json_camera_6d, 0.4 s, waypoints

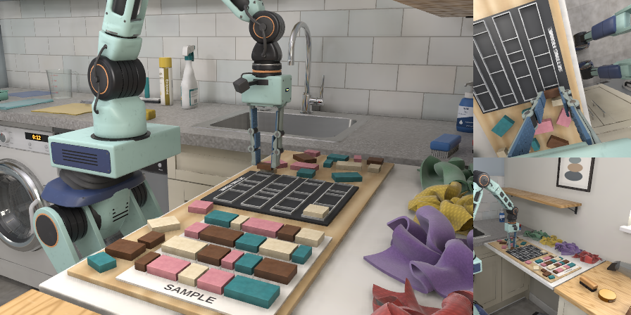R 66 -3 1024, 1 97 26, -88 -12 46, 35. Base. Camera 325, 0 -96 -26
{"arm": {"position": [0.066, -0.003, 1.024], "rotation": [-0.480, 0.231, -0.846, -0.877, -0.121, 0.465], "gripper": 0.035}, "base": [0.000, 0.000, 0.000]}

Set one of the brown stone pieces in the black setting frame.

{"arm": {"position": [0.066, 0.008, 1.026], "rotation": [-0.472, 0.232, -0.850, -0.881, -0.119, 0.457], "gripper": 0.029}, "base": [0.000, 0.000, 0.000]}
